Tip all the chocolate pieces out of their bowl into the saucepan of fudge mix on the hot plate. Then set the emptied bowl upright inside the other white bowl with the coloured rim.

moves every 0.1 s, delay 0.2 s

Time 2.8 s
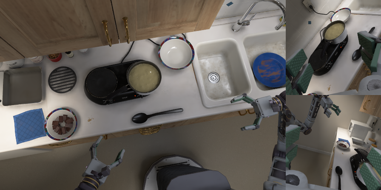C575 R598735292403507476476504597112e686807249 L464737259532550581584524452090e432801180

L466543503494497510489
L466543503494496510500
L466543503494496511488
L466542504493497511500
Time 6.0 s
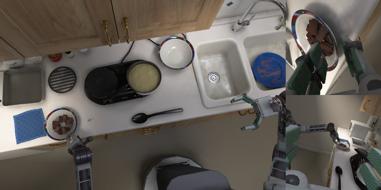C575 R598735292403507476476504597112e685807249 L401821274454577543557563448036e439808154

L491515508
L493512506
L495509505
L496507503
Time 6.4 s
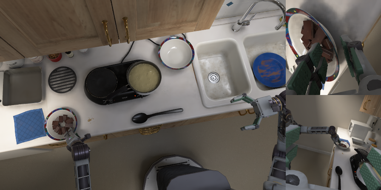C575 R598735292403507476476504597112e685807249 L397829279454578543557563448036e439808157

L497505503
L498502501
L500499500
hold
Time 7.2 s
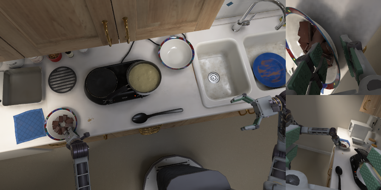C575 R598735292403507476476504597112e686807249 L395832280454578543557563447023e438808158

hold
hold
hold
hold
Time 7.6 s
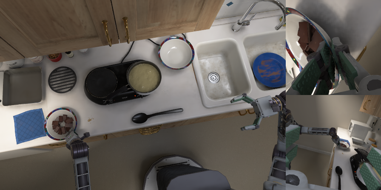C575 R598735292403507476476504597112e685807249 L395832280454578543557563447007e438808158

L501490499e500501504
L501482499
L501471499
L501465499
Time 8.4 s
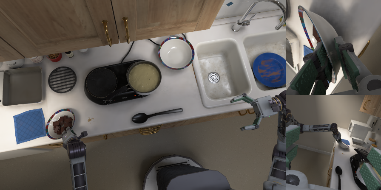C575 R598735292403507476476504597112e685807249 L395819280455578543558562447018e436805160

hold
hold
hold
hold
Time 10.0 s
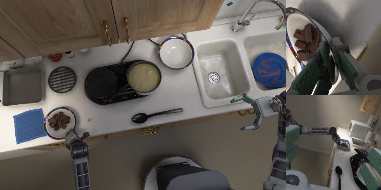C575 R598735292403507476476504597112e686807249 L395831280454577544557564448013e438808158

hold
L500499500
L500500500
L500501500
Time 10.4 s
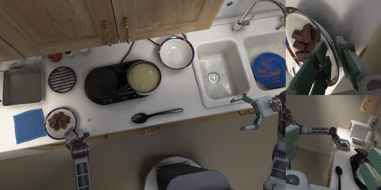C575 R598735292403507476476504597112e686807249 L395831280454577543557563448020e439808158

L500501500
hold
hold
L501498499500500500480
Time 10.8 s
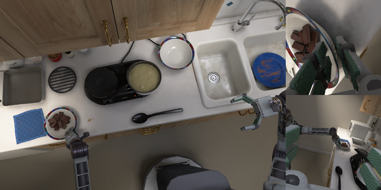C575 R598735292403507476476504597112e686807249 L394832281454577543557563448020e439808159

hold
hold
hold
hold
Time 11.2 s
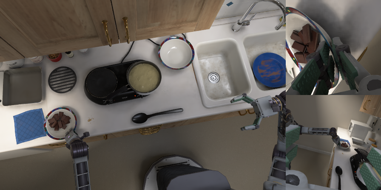C575 R598735292403507476476504597112e686807249 L394832281454577543557563447007e438808159

hold
L500491498
L501482498
L501471499
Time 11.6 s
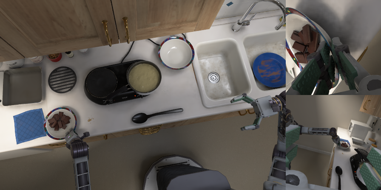C575 R598735292403507476476504597112e686807249 L394832281454577543557563447007e438808159

L501465500
L501466500e495494506
L502474498e498498505
L501483499e499499503
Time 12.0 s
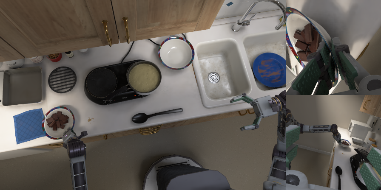C575 R598735292403507476476504597112e685807249 L394822281455579542558561447007e436805161

L501491499e499499501
hold
hold
L504489500502501502500
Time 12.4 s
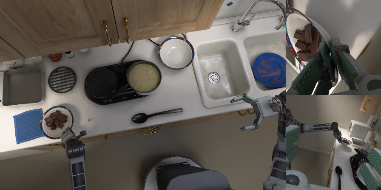C575 R598735292403507476476504597112e686807249 L394817281455579542558562447007e435804162

L509481501502502503500
L516470502503504503500
L523462504502506502500
L530457508502507502500
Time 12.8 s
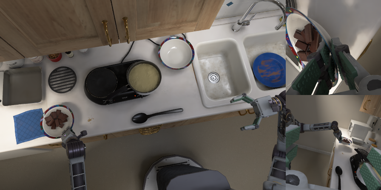C575 R598735292403507476476504597112e686807249 L396813281455578544556563446007e434803162

L537457511503507502500e491487515
L542461512503507502500e491486517
L545465513502507502500e490483518
L546470513502507502500e491482519
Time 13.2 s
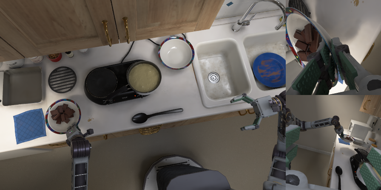C575 R598735292403507476476504597112e686807249 L410797285459577549550564442007e431798166

L547473514503507502500e489475517
L542479513503506502500e488469513
L536484511503505502500e493478515
L534485510503504501500
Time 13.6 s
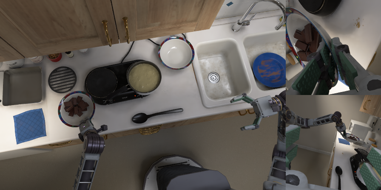C575 R598735292403507476476504597112e686807249 L431786292463576553543565437007e425785175

L535487511503504501500
L538488512503505501500
L542488513502505501500e511515538
L547488515502506501500e515517544
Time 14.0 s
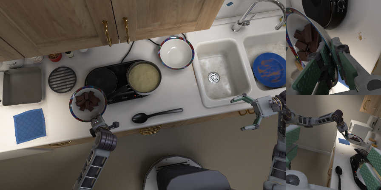C575 R598735292403507476476504597112e686807249 L445781297466575556539566435007e425784185

L551489517503506501500
L553492517503506501500
L554492517503506501500
L554494517502506500500e514493537
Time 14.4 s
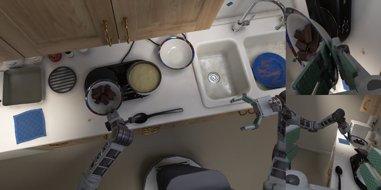C575 R598735292403507476476504597112e686807249 L466778305470575559533566433007e432790204

L552495517502506499500e508481531
L552496517502506497500e507475529
L551498516502506496500e510481527
L551499517502506495500e518493529
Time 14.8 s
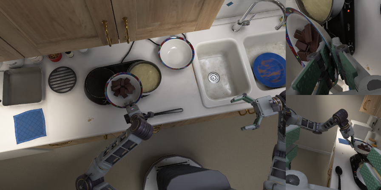C575 R598735292403507476476504597112e686807249 L489777313477575561529566430007e437784220

L551501517503506494500e525504529
L553502517503506494500e527507528
L552504517502505494500
L550505517502505494500
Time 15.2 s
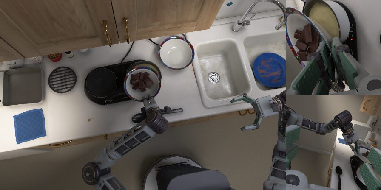C575 R598735292403507476476504597112e686807248 L509779320487576563528564429007e444782230

L550507517503506495500
L545508515503505496500
L539508513503504497500
L527506509503503499500
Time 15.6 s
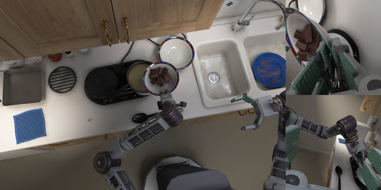C575 R598735292403507476476504597112e686807249 L531782328498577564527562427007e457784241

L516503505503502500500
hold
L500498498502501499500
hold
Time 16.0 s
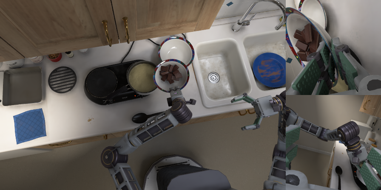C575 R599735292403507476476504597112e686807248 L542785332501576565525563426007e465785246

hold
hold
L499497499503500500500
L498496498
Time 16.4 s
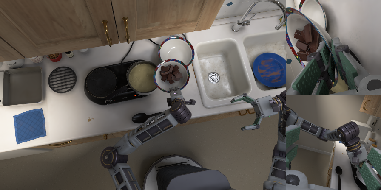C575 R598735292403507476476504597112e686807248 L542786332502576565525562426007e464786245

L497496498
hold
L499497498
hold
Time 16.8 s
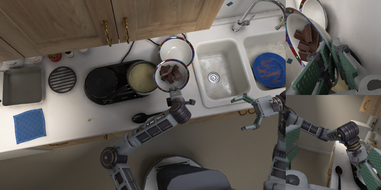C575 R599735292403507476476504597112e686807248 L541786332502576565526563426007e464786245

hold
L498496498502500498500
L497494498501500496500e501506498
L494492499501500492500e498508495
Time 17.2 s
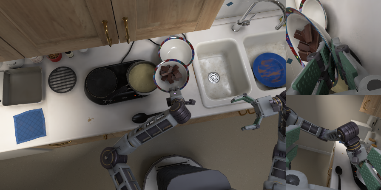C575 R599735292403507476476504597112e686807248 L541786332503576565526563426007e464786245

L491491499500500488500
L488490500499500485500
L487491500498500483500
L485492500499500482500
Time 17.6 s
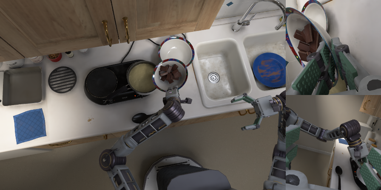C575 R599735292403507476476504597112e686807249 L538783333517576563536554424007e461790242

L484493500499499482500
L483493501499499483500
L485493501499500485500
L486494501500500486500
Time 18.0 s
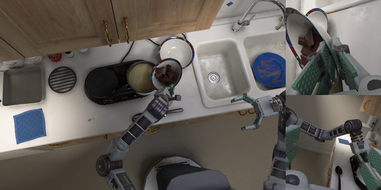C575 R598735292403507476476504597112e686807248 L533781333534573559547541422007e457793237

L489495500500500487500
L490496499499500489500
L491495500499499490500
L490495500500499490500e503510495
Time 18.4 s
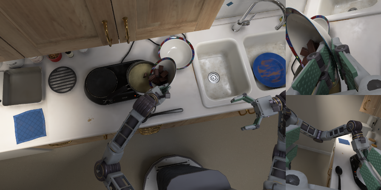C575 R598735292403507476476504597112e686807248 L527780334549566557554528421007e455798231

L490495500501500490500e503510495
L490495500500500490500
L489494500500500490500
L489493500500500489500
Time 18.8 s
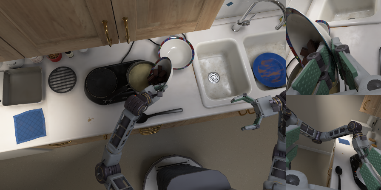C575 R598735292403507476476504597112e686807249 L523779335560559555558516420007e455802228

L489493500500499489500
L490493500500499490500
L490492500500500490500
L490492500499500490500
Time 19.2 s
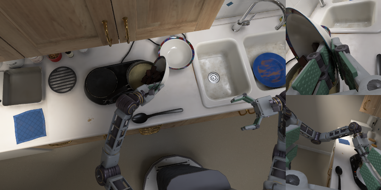C575 R598735292403507476476504597112e686807249 L519778336567551554560506420007e455805226

L490493500499500489500
L490493500500500489500
L488494500500500488500
L487494501499500487500
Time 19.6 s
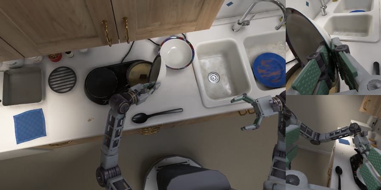C575 R598735292403507476476504597112e686807249 L515775336574542552560494420007e455807224

L485494501498500486500
L484495501498500484500
L482495501498500482500
L482495502498500482500e514511501
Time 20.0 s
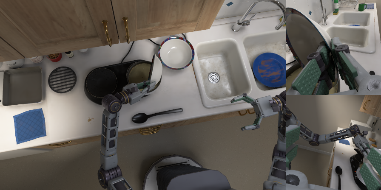C575 R598735292403507476476504597112e686807249 L509774337581528551557480420007e457810223

L481492502498500482500
L483492502498500482500
L485492501498500483500
L488493500499500487500
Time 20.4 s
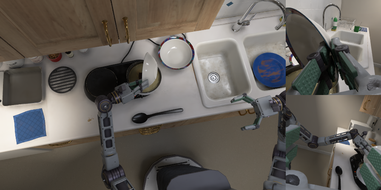C575 R598735292403507476476504597112e686807248 L501772339586508550549462422007e461814222

L492496500500500491500
L496497500
L499497499501500498500
hold
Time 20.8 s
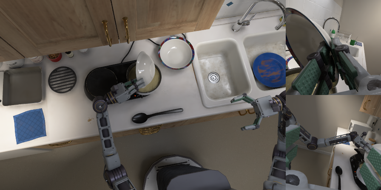C575 R598735292403507476476504597112e686807248 L496771340586495550542452423007e464817221

L500497498501500499500
hold
hold
hold
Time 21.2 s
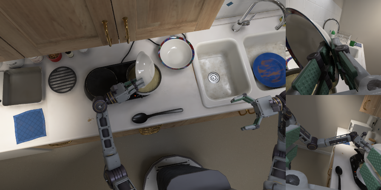C575 R598735292403507476476504597112e686807248 L496771340586494550542452423007e464817221

L501498498501500499500
hold
hold
hold
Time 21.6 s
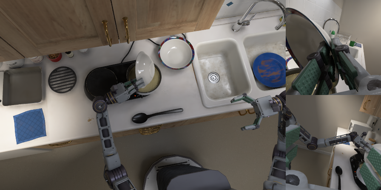C575 R598735292403507476476504597112e686807248 L496771340586494550541451423007e464817221

hold
hold
hold
hold
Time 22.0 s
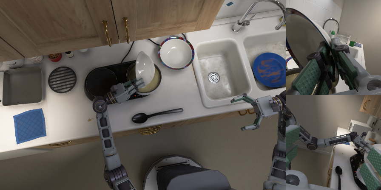C575 R598735292403507476476504597112e686807248 L496771340586494550541451423007e464817221

hold
hold
hold
hold
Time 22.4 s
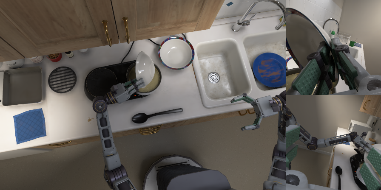C575 R598735292403507476476504597112e686807248 L496771340586494550541451423007e464817221

hold
hold
hold
hold
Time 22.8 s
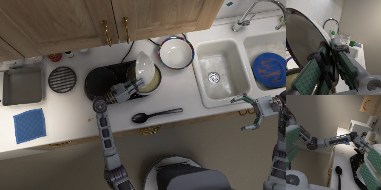C575 R598735292403507476476504597112e686807248 L496771340586494550541451423007e464817221

hold
hold
hold
hold
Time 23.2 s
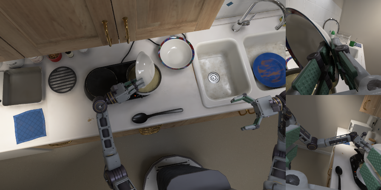C575 R598735292403507476476504597112e686807248 L496771340586494550541451423007e464817221

hold
hold
hold
hold
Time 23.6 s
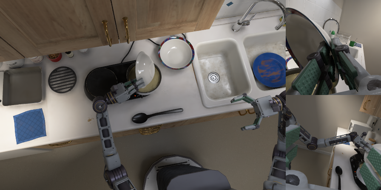C575 R598735292403507476476504597112e686807248 L496771340586494550541451423007e464817221

hold
hold
hold
L502497500502500502500
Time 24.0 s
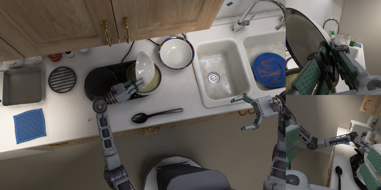C575 R598735292403507476476504597112e686807248 L496771340586494550541451423007e464817221

L505496502502500505500
L509495504503501509500
L512495507504501512500
L516495510505501515500
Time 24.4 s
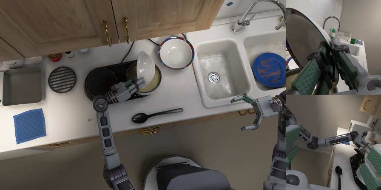C575 R598735292403507476476504597112e686807248 L497770341587499550544454423007e464816222

L519496512506501516500
L521496513506501517500
L522496514506501517500
L522496515506501517500e506478524
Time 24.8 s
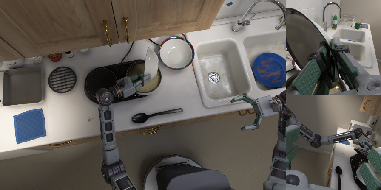C575 R598735292403507476476504597112e686807248 L506770347585519548552473419007e461807230

L523497516505502517500e510478524
L524497517505501517500e511478523
L524498517506501517500
L524500517506501517500
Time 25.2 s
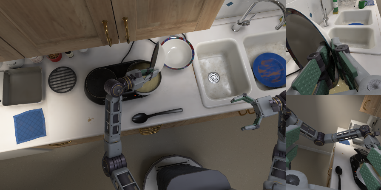C575 R598735292403507476476504597112e686807248 L516769355579538548555492417007e464797239

L523500517506501517500
L524500518506501517500
L524501518506501517500
L524503518506502517500
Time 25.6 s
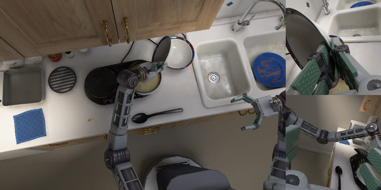C575 R598735292403507476476504597112e686807248 L525771362569553549553510416007e467790246

L523504518506502517500
L522504518506501517500
L521505517506501517500
L520507516506501517500
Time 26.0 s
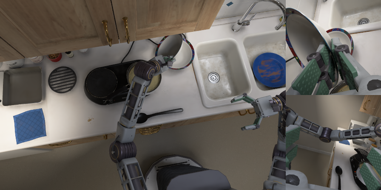C575 R599735292403507476476504597112e686807248 L536773372552568552544531416007e477777255

L519509515506501517500
L518511514506501517500
L516514513506502518500
L514516512506502517500
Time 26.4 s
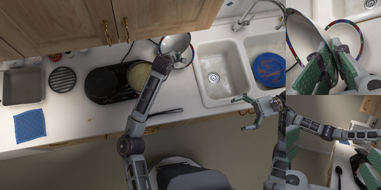C575 R599735292403507476476504597112e686807248 L544778379536575555534545417007e485771259

L513519511506501517500
L511525509505501517500
L508529507505501517500
L505539505505501516500
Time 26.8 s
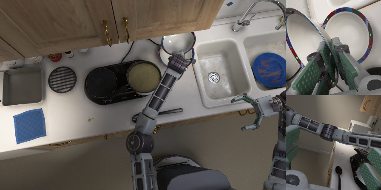C575 R599735292403507476476504597112e686807248 L550786385517578560519557420007e496766262

L504545503505501514500e522515500
L502548501504501509500e518519499
Re499501503 L501542499502501504500e513517498
L499533497e509516500
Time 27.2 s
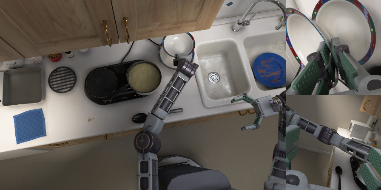C575 R599735292403507476476504597112e686807248 L553803388500577564504564423007e504768262

L499520497
L499506497
hold
hold
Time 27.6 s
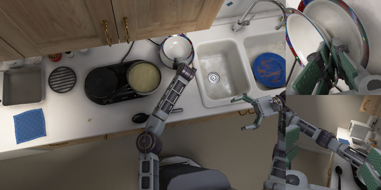C575 R598735292403507476476504597112e686807249 L553816388499577564502564423007e507775261

hold
L500497498502500500500
hold
L499500498
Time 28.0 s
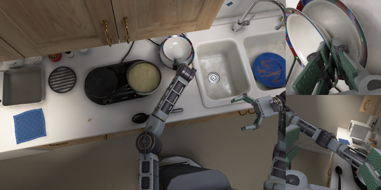C575 R599735292403507476476504597112e686807249 L553817388499577564502564423007e506775261

L498505498
L498511498
L499515498
L499515498502500501500
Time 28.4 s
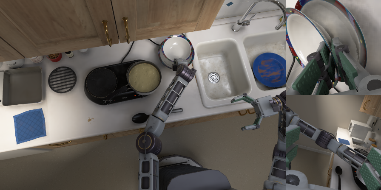C575 R599735292403507476476504597112e686807249 L553819388499576564502564424007e507776261

L499512498
L499508497501500500500
L499505497
L499503498
